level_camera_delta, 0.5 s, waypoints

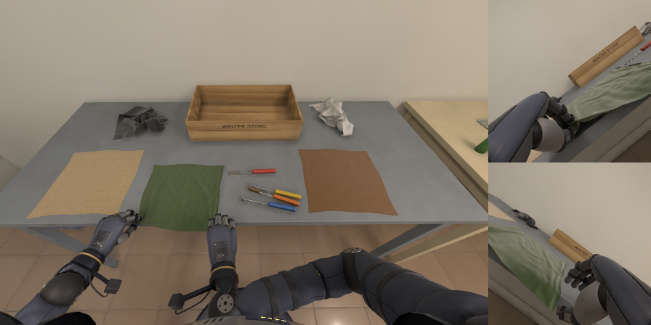R -85 580 213, -12 80 58, -11 -59 80, 36, tips 15 21 125, 21 72 125, 4 73 125, -12 73 122, -27 75 110. L -343 596 248, 15 79 60, -14 61 -78, 0, tips 14 -48 122, 22 -56 126, 4 -54 124, -12 -49 122, -27 -51 110. Base. Head 0 50. Camera 616, 0 77 64, 100 0 0

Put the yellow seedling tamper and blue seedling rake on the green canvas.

R565450523477518496518t500492500i500508500m500508500r500508500l500508500 L500500500t504484492i498516493m500505497r500500500l500500500 B500500500
